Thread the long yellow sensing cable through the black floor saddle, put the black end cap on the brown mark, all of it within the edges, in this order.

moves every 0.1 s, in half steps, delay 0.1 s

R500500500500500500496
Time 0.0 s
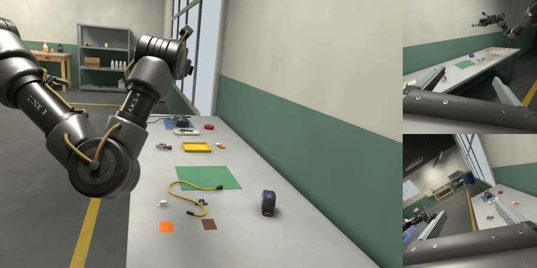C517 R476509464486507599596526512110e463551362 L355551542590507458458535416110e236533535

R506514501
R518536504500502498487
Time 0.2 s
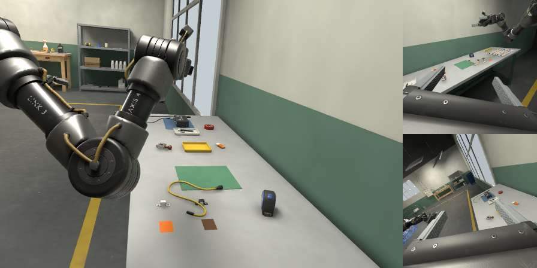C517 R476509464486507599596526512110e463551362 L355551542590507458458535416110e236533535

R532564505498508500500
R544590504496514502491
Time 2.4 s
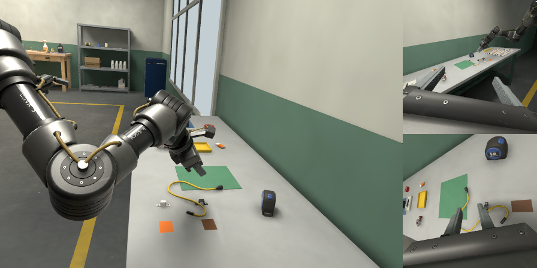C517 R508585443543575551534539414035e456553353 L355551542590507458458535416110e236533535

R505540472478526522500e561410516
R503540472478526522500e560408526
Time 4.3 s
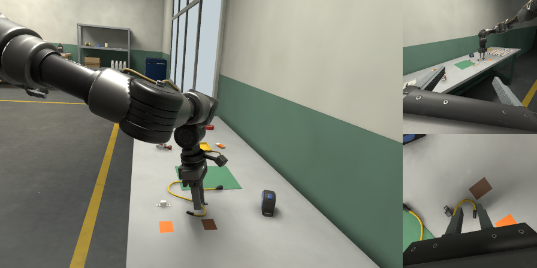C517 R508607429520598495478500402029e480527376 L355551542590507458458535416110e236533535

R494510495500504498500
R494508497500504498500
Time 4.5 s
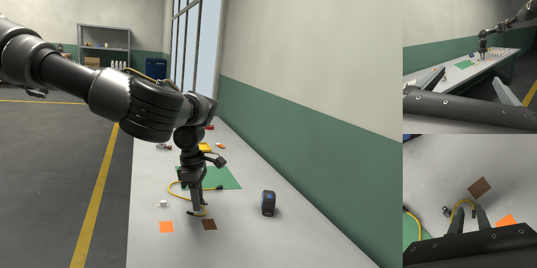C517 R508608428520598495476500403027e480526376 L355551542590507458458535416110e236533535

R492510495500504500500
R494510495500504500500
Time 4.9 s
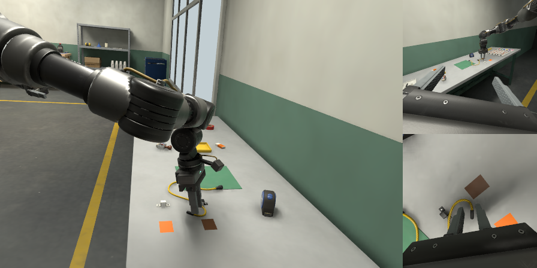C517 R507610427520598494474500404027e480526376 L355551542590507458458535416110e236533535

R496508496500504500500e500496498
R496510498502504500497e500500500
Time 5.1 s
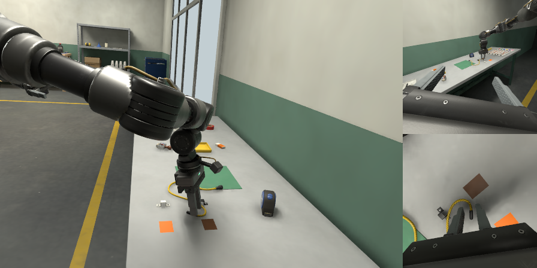C517 R506611427520598494472500404027e480525376 L355551542590507458458535416110e236533535

R498512498
R498512500500500500500
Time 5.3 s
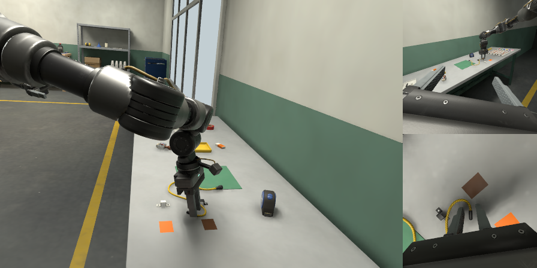C517 R506612427520598494471500404027e480525376 L355551542590507458458535416110e236533535

R500512500
R500512500
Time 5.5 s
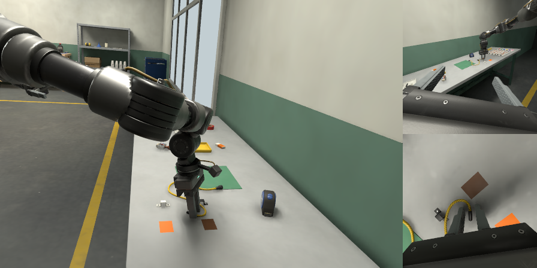C517 R506613427520598494471500404024e480526376 L355551542590507458458535416110e236533535

R500512498
R500500500
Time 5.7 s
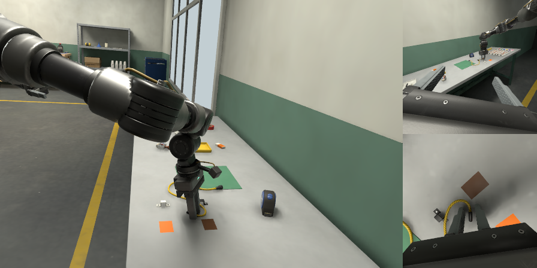C517 R506614427520598494471500404024e480526376 L355551542590507458458535416110e236533535

hold
hold
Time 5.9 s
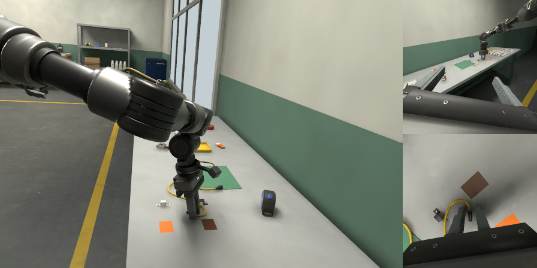C517 R506614427520598494471500404024e480526376 L355551542590507458458535416110e236533535

hold
hold
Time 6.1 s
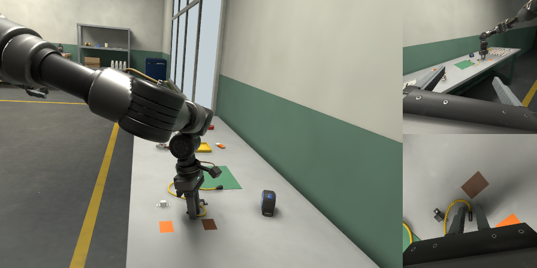C517 R506614427520598494471500404024e480526376 L355551542590507458458535416110e236533535

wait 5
R498500500500500500492
R496500500500500500476
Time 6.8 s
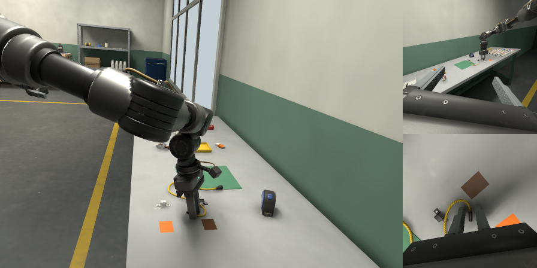C517 R506614427520598494471500404024e480526376 L355551542590507458458535416110e236533535

hold
hold
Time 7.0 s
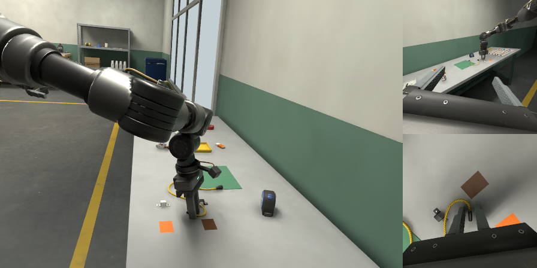C517 R506614427520598494471500404016e480526376 L355551542590507458458535416110e236533535

R500500502
hold
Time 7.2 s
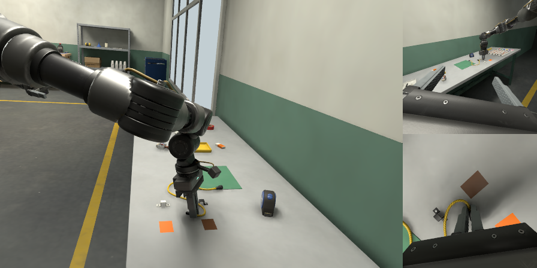C517 R505614427520598494471500404008e480526376 L355551542590507458458535416110e236533535

R496498504500492500500
R491496509500482500500
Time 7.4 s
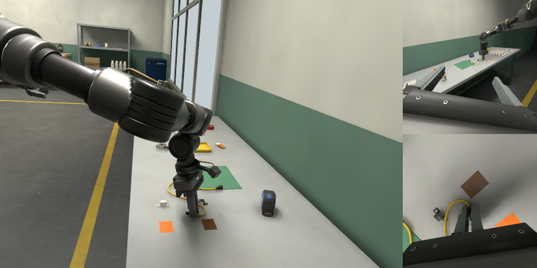C517 R505614427520598494471500404008e480526376 L355551542590507458458535416110e236533535

R487494513500470500500
R484494519500464500500
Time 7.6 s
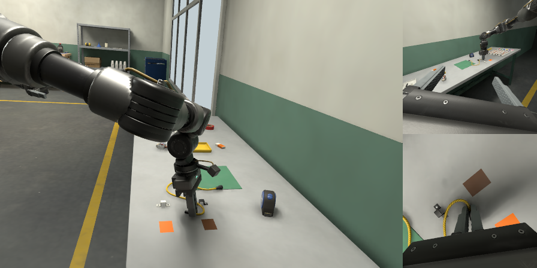C517 R504613428521598496479500402008e480526376 L355551542590507458458535416110e236533535

R482494522500460500500
R484496525500460500500
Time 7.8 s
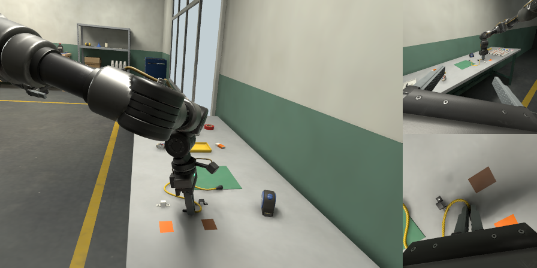C517 R503613430521598498493500400008e480525375 L355551542590507458458535416110e236533535

R488496525500460502500
R489496527500458502500
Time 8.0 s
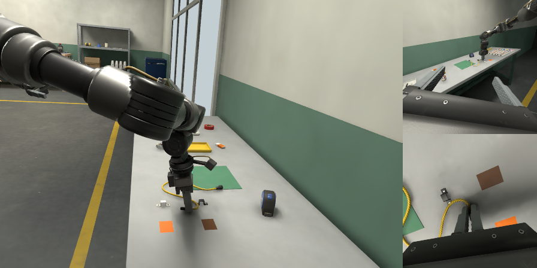C517 R501612433521598501507500400008e480525375 L355551542590507458458535416110e236533535

R489496529502458500500
R491498529502460500500
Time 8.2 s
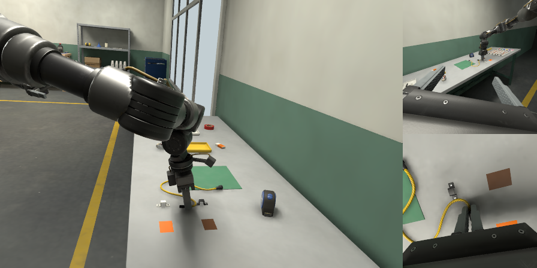C517 R500612435520598504522500402008e480525376 L355551542590507458458535416110e236533535

R493498529500460500500
R495498530500460500500
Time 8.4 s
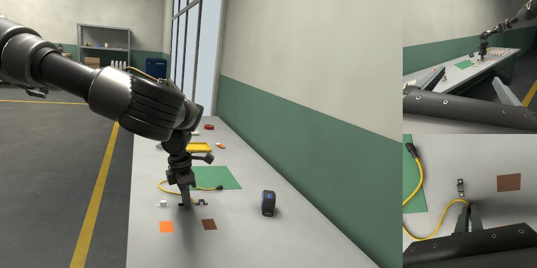C517 R499612438519598507535500406008e480526376 L355551542590507458458535416110e236533535

R495498530500460500500
R497498528500460500500
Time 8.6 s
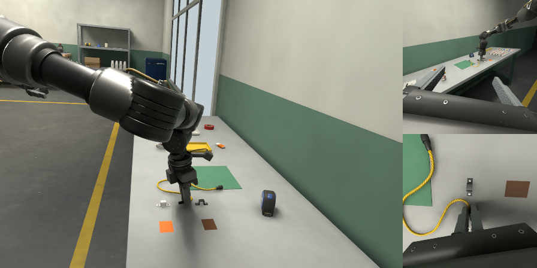C517 R499612441518598510548500413008e480526377 L355551542590507458458535416110e236533535

R499498528500460500500
R499500528502460500500
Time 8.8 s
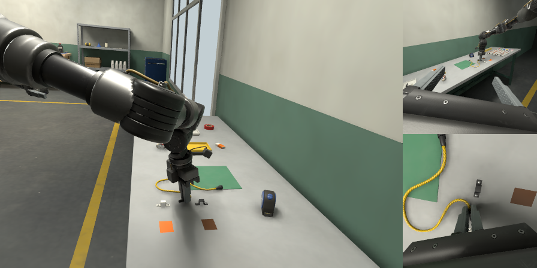C517 R498611444516598512561500420008e480527378 L355551542590507458458535416110e236533535

R501500528502460500500
R503500526500460500500
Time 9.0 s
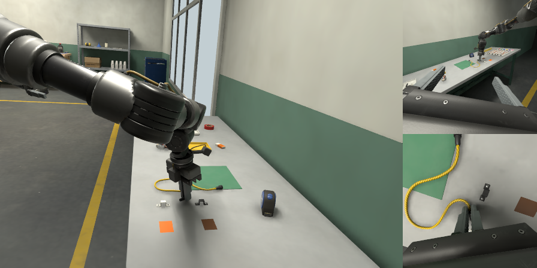C517 R498612447514598515571500430008e480528379 L355551542590507458458535416110e236533535

R506500525500460500500
R506502523500460500500
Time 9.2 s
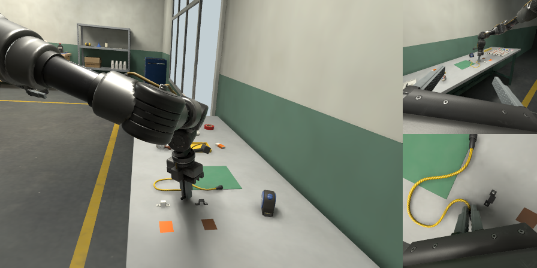C517 R499612450512598517580500441008e480529380 L355551542590507458458535416110e236533535

R508502521500458500500
R510502517500458498500
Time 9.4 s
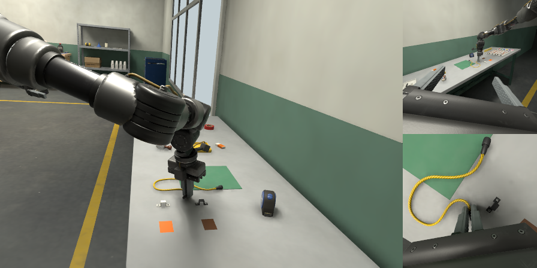C517 R500612452509598518588500453008e480529382 L355551542590507458458535416110e236533535

R513502513500460498500
R513502511500460500500
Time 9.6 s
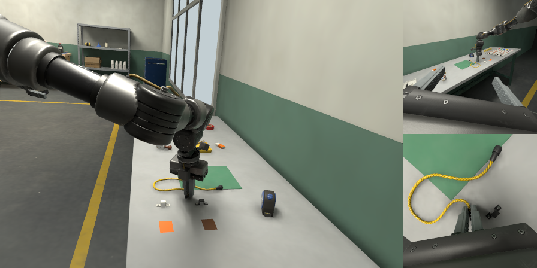C517 R501612454507598519594500466008e480530384 L355551542590507458458535416110e236533535

R513502509500460500500
R516502506500460500500
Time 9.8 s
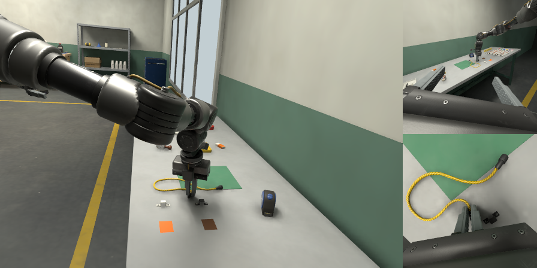C517 R502612455504598520598500480008e480530385 L355551542590507458458535416110e236533535

R518502502500460500500
R518502498500460500500
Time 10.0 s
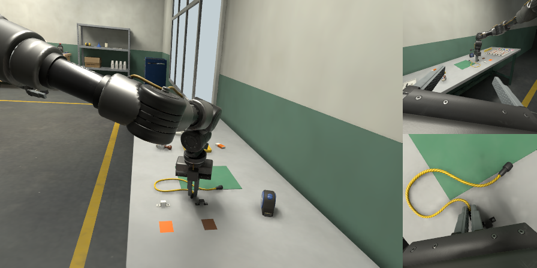C517 R504613455501598521600500494008e480530387 L355551542590507458458535416110e236533535

R517502496500464500500
R515502493500472500500
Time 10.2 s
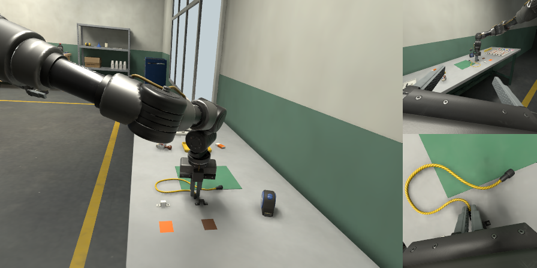C517 R506613455498598520600500508008e481530388 L355551542590507458458535416110e236533535

R515502493500482500500
R515502493
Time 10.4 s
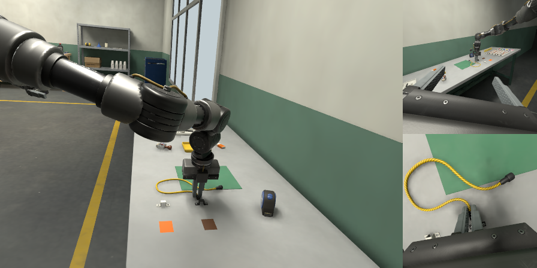C517 R507613455496598520599500517008e481530389 L355551542590507458458535416110e236533535

R511502495
R504500496
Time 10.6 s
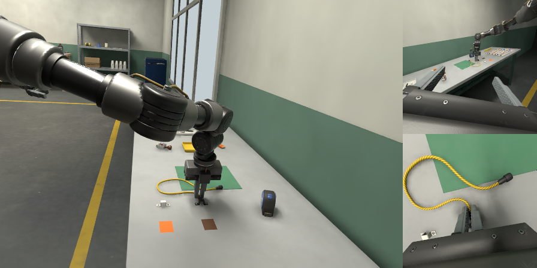C517 R509613454496598520598500519008e481530390 L355551542590507458458535416110e236533535

hold
hold
hold
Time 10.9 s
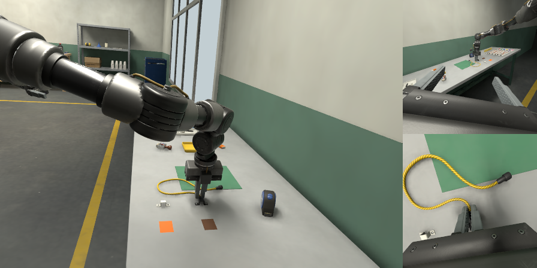C517 R509613454496598520598500519008e481530390 L355551542590507458458535416110e236533535

R501500494
R501502488500498500500
R501500486
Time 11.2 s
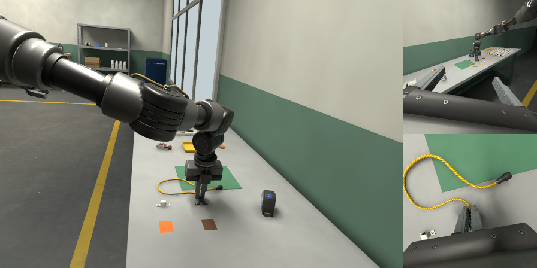C517 R509613453496598520598500519008e481530390 L355551542590507458458535416110e236533535

R501500486
R504498484
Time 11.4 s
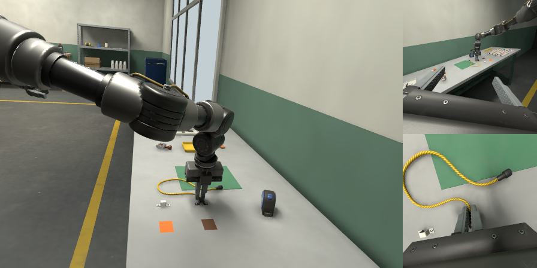C517 R509614452496598520598500520008e481530389 L355551542590507458458535416110e236533535

R504500484
R501500488
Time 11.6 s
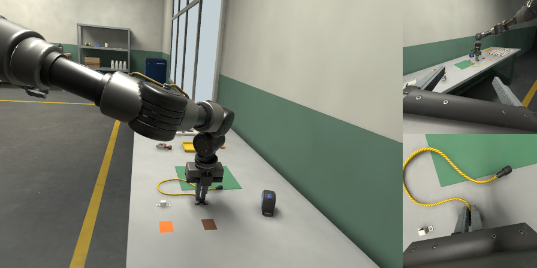C517 R509614450496598520598500520008e481529387 L355551542590507458458535416110e236533535

R501502492500500500510
hold
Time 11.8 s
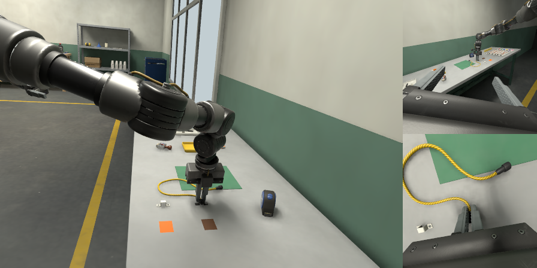C517 R510614449496598520598500520008e481529386 L355551542590507458458535416110e236533535

hold
hold
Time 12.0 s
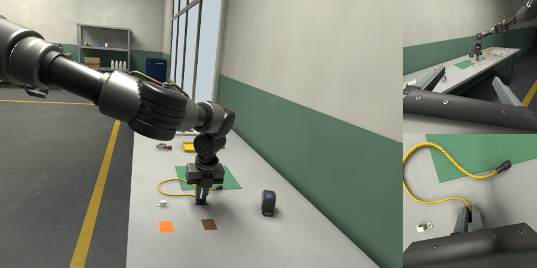C517 R510614449496598520598500520017e481528386 L355551542590507458458535416110e236533535

R500498500500498500510
R501498506504486500500
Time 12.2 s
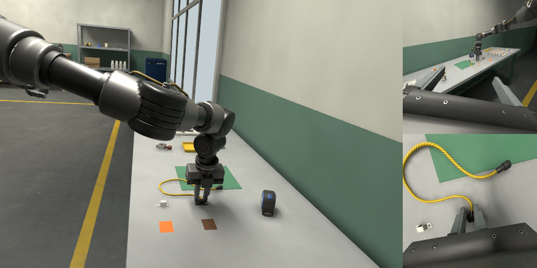C517 R510614449496598520598500520018e481528386 L355551542590507458458535416110e236533535

R501498512508474503500
R498500518510466503500
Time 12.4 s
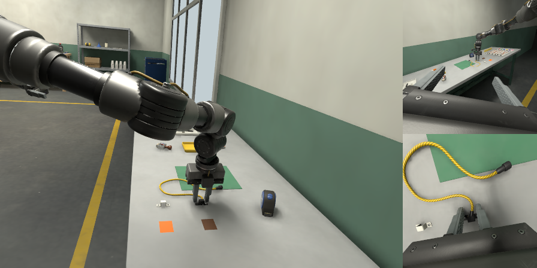C517 R510614449495598521597500523028e481528386 L355551542590507458458535416110e236533535

R498500520510462503500
R496500520510460505500e505494533
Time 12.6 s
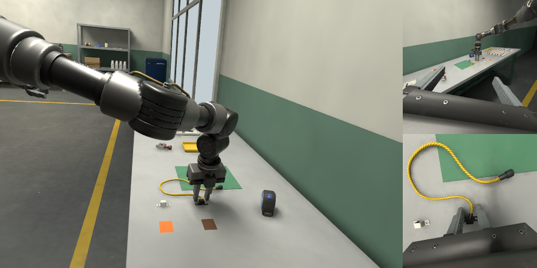C517 R510614451491597523594500534028e481529388 L355551542590507458458535416110e236533535

R494498516508462505500e507486535
R495498512504474502500e505488527
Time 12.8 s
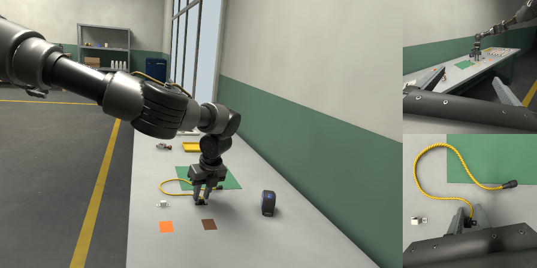C517 R510614453486596525588500547028e482529391 L355551542590507458458535416110e236533535

R497500506502488500500e505494515
R500500502500496500500
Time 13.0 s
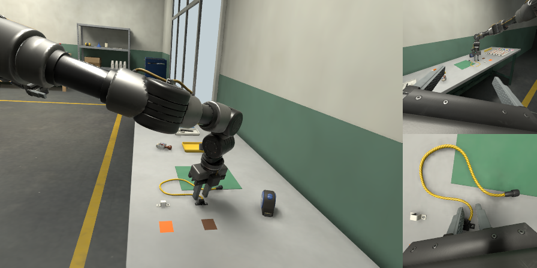C517 R509613454483595525583500556028e482527394 L355551542590507458458535416110e236533535

hold
R500500500
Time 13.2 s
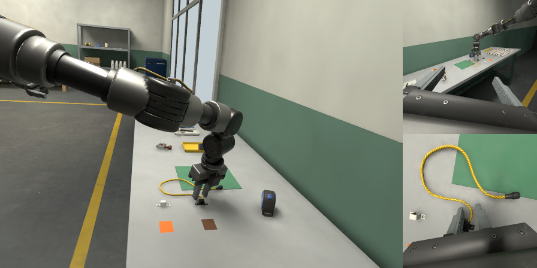C517 R509613454482595525582500558028e482527395 L355551542590507458458535416110e236533535

hold
hold
R502500500500502500487
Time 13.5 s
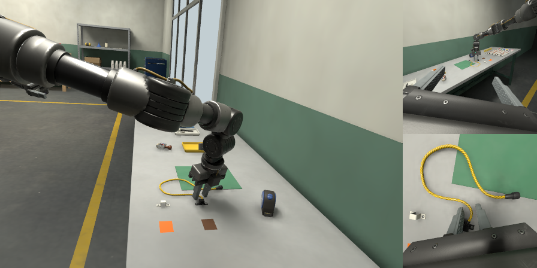C517 R509614454482595525582500558028e482527395 L355551542590507458458535416110e236533535

R504500498502504500472
R504500498502504500500
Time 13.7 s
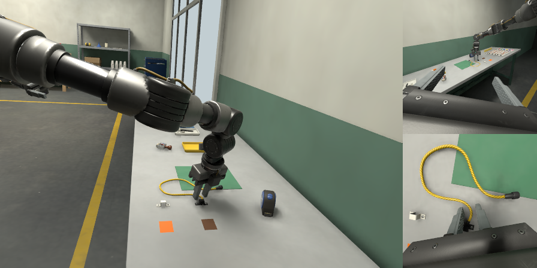C517 R509614454482595525582500557020e482527395 L355551542590507458458535416110e236533535

hold
R500500500
